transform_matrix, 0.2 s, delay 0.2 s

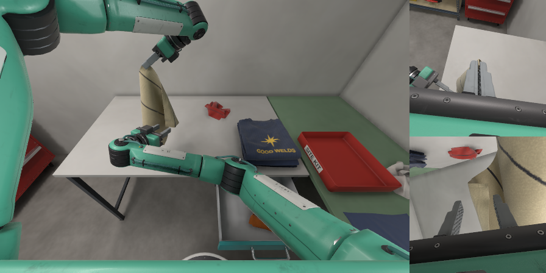R 618 184 1031, 87 -38 -31, 39 92 0, 48. L 690 207 1272, 0 82 -58, 100 0 0, 2. Base. Head 0 45. Camera 137 2 1469, 70 0 -71, 0 -100 0
right matrix: -0.287 0.394 0.873 0.618 0.119 0.919 -0.376 0.184 -0.951 -0.004 -0.311 1.031; gripper: 0.048
left matrix: 0.004 1.000 0.001 0.690 0.578 -0.003 0.816 0.207 0.816 -0.003 -0.578 1.272; gripper: 0.002
base: 0.000 0.000 0.000
head: 0.001 0.785

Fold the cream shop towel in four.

right matrix: -0.287 0.393 0.874 0.662 0.119 0.920 -0.374 0.167 -0.951 -0.003 -0.310 1.018; gripper: 0.049
left matrix: 0.003 1.000 -0.001 0.690 0.576 -0.001 0.817 0.206 0.817 -0.003 -0.576 1.272; gripper: 0.000
head: 0.001 0.786
